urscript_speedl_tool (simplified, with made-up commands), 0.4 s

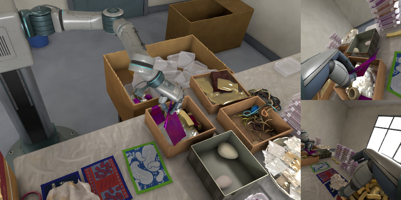R -445 501 408, 58 81 11, 69 -41 -59, 93, tips 15 -10 122, 21 103 119, 4 105 123, -13 105 119, -28 101 98. L 123 677 600, 11 99 0, -96 11 24, 0, tips 16 -32 120, 21 -46 118, 4 -45 122, -12 -47 119, -28 -61 108. Camera 844, 5 72 69, 100 -6 0

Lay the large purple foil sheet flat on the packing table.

right: speedl(in_tool([0.000, 0.000, 0.000, 0.00, 0.00, 0.00]), a=5)
right: rq_move(0)
right: set_thumb([0.000, 0.000, 0.000])
right: set_index([0.000, 0.000, 0.000])
right: set_middle([0.000, 0.000, 0.000])
right: set_ring([0.000, 0.000, 0.000])
right: set_little([0.000, 0.000, 0.000])
left: speedl(in_tool([0.150, 0.134, -0.040, -0.10, 0.01, 0.11]), a=5)
left: rq_move(255)
left: set_thumb([0.000, 0.000, 0.000])
left: set_index([0.000, 0.000, 0.000])
left: set_middle([0.000, 0.000, 0.000])
left: set_ring([0.000, 0.000, 0.000])
left: set_little([0.000, 0.000, 0.000])
